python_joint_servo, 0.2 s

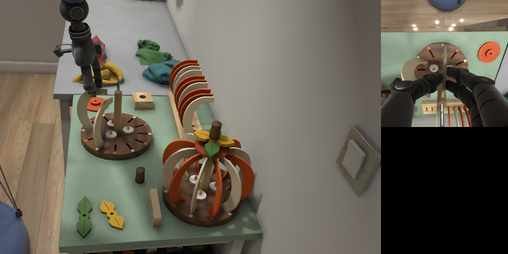R joints 113 28 -117 136 -65 -7 108, 562 -71 191, 19 5 -98, 7 100 6, 0, tips 0 -12 175, 15 10 177, -15 9 177. Torso joints 690. Base. Camera 580 -1170 830, 23 79 -57, 97 -19 13
arm.servo_j([1.980, 0.485, -2.036, 2.370, -1.136, -0.126, 1.886])
arm.gripper.move(0.000)
arm.move_thumb(0.000, -0.012, 0.175)
arm.move_index(0.015, 0.010, 0.177)
arm.move_middle(-0.015, 0.009, 0.177)
torso.move(0.690)
base.move(0.000, 0.000, 0.000)

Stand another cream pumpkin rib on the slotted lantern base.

arm.servo_j([1.966, 0.483, -2.041, 2.369, -1.135, -0.143, 1.885])
arm.move_thumb(0.000, 0.011, 0.163)
arm.move_index(0.015, -0.008, 0.168)
arm.move_middle(-0.015, -0.009, 0.169)
